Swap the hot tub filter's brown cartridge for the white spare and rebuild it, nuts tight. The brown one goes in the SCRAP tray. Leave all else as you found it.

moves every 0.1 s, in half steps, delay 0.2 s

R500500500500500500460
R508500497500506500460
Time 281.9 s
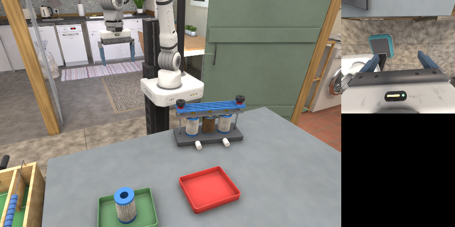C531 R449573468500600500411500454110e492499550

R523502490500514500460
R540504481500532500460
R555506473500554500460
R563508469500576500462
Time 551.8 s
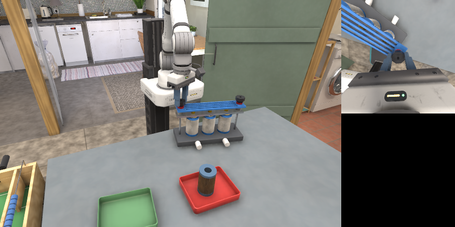C531 R513605437500600501419501441034e505508522

R500500502498614502500
R500500502500614502500
R500500502500614502500
R500500502500614502500
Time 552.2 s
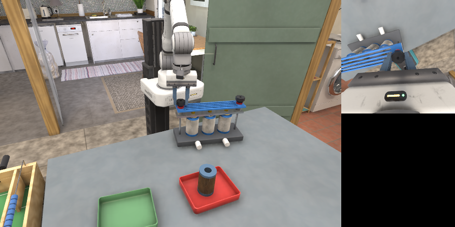C531 R513605437501600500403501523034e505508522

R500500502500614502500
R500500502500614502500
R500500500500614502500
R500500500500612502500
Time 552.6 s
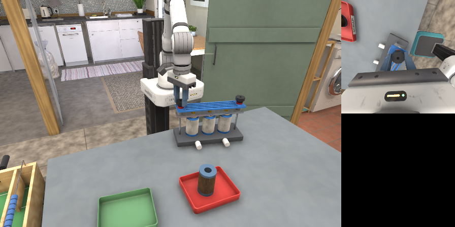C531 R513605437501600500454501589034e505508522

R500500500502612502500
R500500500502614502500
R500500500502614502500
R500500500500614502500
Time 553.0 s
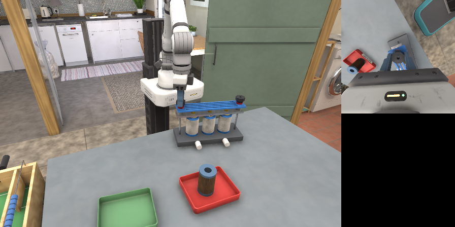C531 R513605438501600500536500593034e505508522

R500500500500590502500
R500500500502544500500
hold
hold
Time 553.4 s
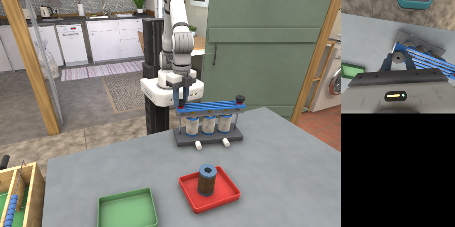C531 R513605438501600500584500555034e505508522

hold
R500500500502500500512
hold
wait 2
R500498500500492500500
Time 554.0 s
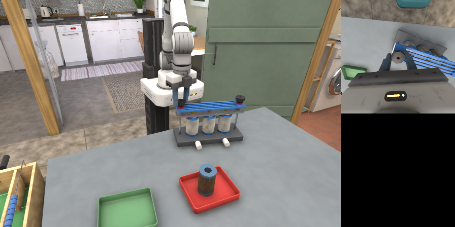C531 R513605437500600500584500555046e505508522

R500498500500452500500
R500500500500410500500
R500500502500390500500
R500500502500386500500
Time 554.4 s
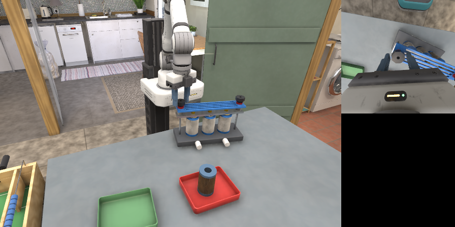C531 R513605437500600500568500573046e505508522

R500500500500386500500
R500500500500386500500
R500500500502386500500
R500498500502386500500
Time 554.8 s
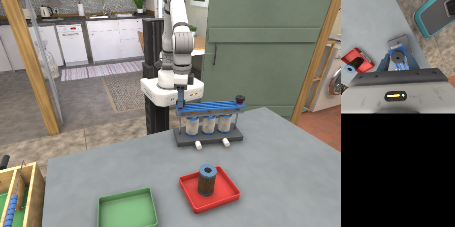C531 R513605438500600500489500599046e505508522

R500500500500386500500
R500500500500386500500
R500500500502386500500
R500500500502386500500
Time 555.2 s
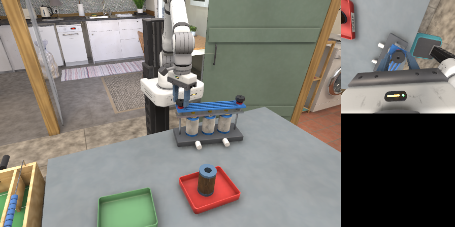C531 R513605438500600500418500557046e505508522

R500500500500388500500
R500498502500388500500
R500498500500386500500
R500500500502386500500
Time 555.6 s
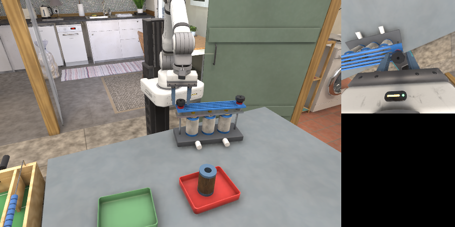C531 R513605438500600500403500476046e505508522

R498500500502386500500
R500500500500386500500
R500500500500386500500
R500500500500386500500
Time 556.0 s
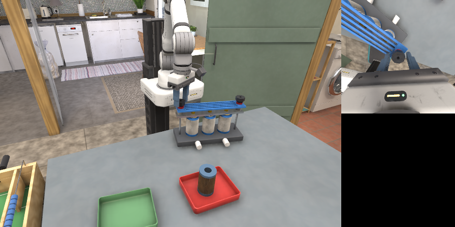C531 R513605437500600500455500411046e505508522

R500500500500386500500
R500498500502394500460
R500498500502434500460
R500500500500476500460
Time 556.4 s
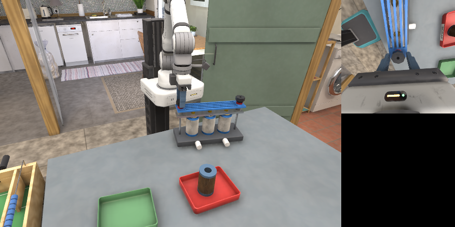C531 R513605438500600500538500407046e505508522

R500500502500496500460
R500500500
hold
R500500500500510500500
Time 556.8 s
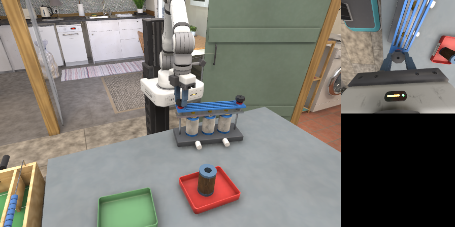C531 R513605438500600500555500417034e505508522

R500500500500548500500
R500500500498590500500
R500500500498610500500
R500500500498614500500
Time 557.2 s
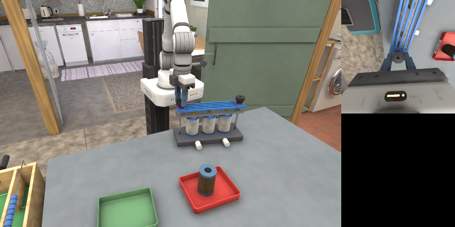C531 R513605438500600500533500406034e505508522

R500500500498614500500
R500500500498614500500
R500500500498614502500
R500500500498614502500
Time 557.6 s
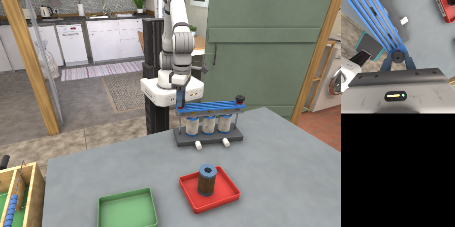C531 R513605438500600501451501413034e505508522

R500500500498614502500
R500500500498614502500
R500500500500614502500
R500500500500614502500
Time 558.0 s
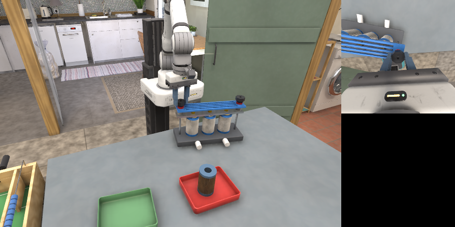C531 R513605438501600501402501480034e505508522

R500500500500614502500
R500500500500614502500
R500500500500614502500
R500500500502614502500
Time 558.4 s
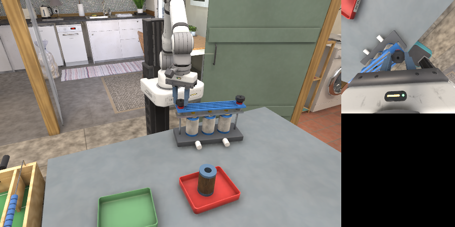C531 R513605437501600500421501561034e505508522

R500500500502614502500
R500500500502614502500
R500500500502614502500
R500500500502614502500
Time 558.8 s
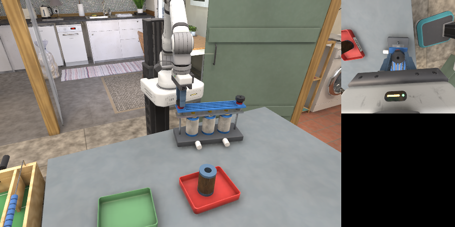C531 R513605437501600499494501600034e505507522

R500500500502614502500
R500500500502606500500
R500500500502566500500
R500500500502524500500
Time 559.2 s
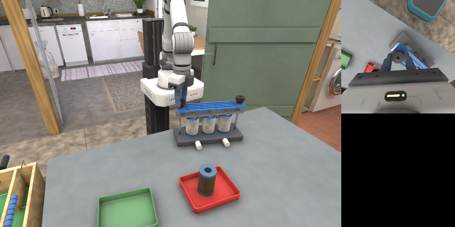C531 R513605437500600499571500570034e505508522

hold
hold
R500500500502500500512
hold
hold
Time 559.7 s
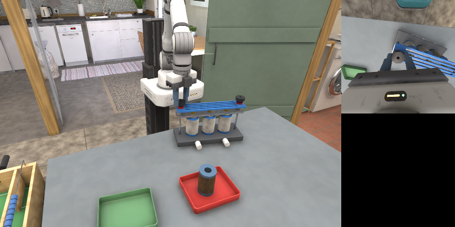C531 R513605437500600499583500555034e505508522

hold
hold
hold
R500500500500454500500
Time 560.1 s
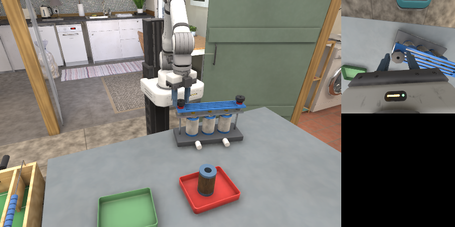C531 R513605437500600500583500555046e505508522

R500500500500406500500
R500500502500390500500
R500500502500388500500
R500498500500388500500
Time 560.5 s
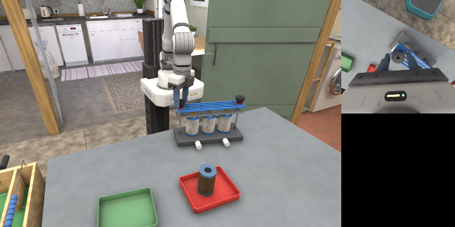C531 R513605438500600500543500590046e505508522

R500498500502388500500
R500500500502388500500
R500500500500388498500
R500500500500388498500
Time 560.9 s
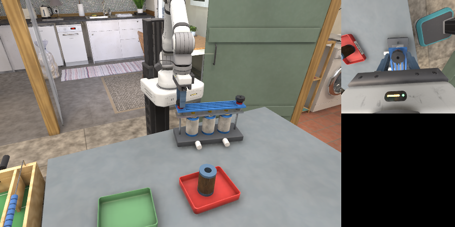C531 R513605438500600500461500592046e505508522

R498500500500388500500
R500500500502386500500
R500500500502386500500
R500500500500388500500
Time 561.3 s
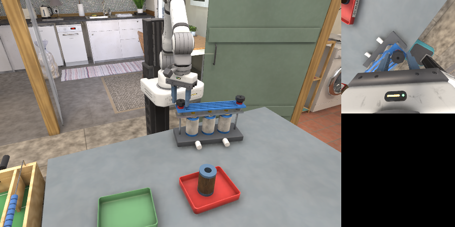C531 R513605438500600500405500531046e505508522

R500500502500388500500
R500498500500388500500
R500498500500388500500
R500500500500388500500
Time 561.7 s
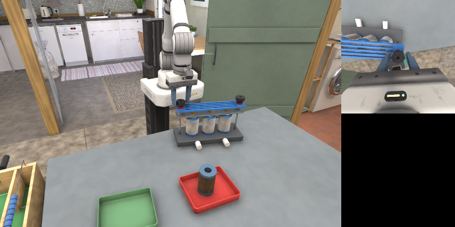C531 R513605438500600500414500449046e505508522

R500500500500388500500
R500500500500388500500
R500500500500388500500
R500498500500388500500
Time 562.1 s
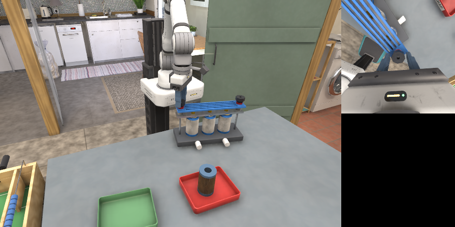C531 R513605437500600500481500402046e505508522

R500498500500388500500
R500500500500388500500
R500500500502388500500
R500500500502388500500
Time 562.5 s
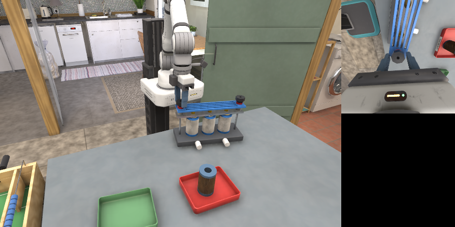C531 R513605437500600500560500420046e505508522

R500500500500394500460
R500500502500434500460
R500500502500478500460
R500500500500496500465
